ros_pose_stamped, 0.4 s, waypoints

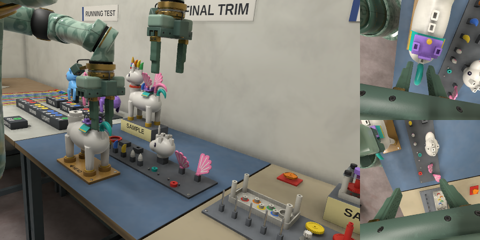R 481 -193 302, 0 0 -100, 100 -7 0, 76. L 364 -85 150, -1 -5 -100, 100 -6 0, 28. Base. Camera -50 -652 355, 77 59 -25, 62 -78 8
right_pose: {position: {x: 0.4808, y: -0.1933, z: 0.3019}, orientation: {x: 0.731, y: 0.683, z: 0.001, w: 0.001}}
right_gripper: {position: 0.0762}
left_pose: {position: {x: 0.3639, y: -0.0848, z: 0.1503}, orientation: {x: 0.729, y: 0.684, z: -0.019, w: 0.016}}
left_gripper: {position: 0.0284}
base: {forward: 0.0000, left: 0.0000, turn_left: 0.000}

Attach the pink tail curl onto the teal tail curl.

right_pose: {position: {x: 0.4809, y: -0.1930, z: 0.3026}, orientation: {x: 0.731, y: 0.683, z: 0.001, w: 0.001}}
right_gripper: {position: 0.0770}
left_pose: {position: {x: 0.3732, y: -0.0644, z: 0.1803}, orientation: {x: 0.729, y: 0.684, z: -0.019, w: 0.018}}
base: {forward: 0.0000, left: -0.0001, turn_left: 0.000}
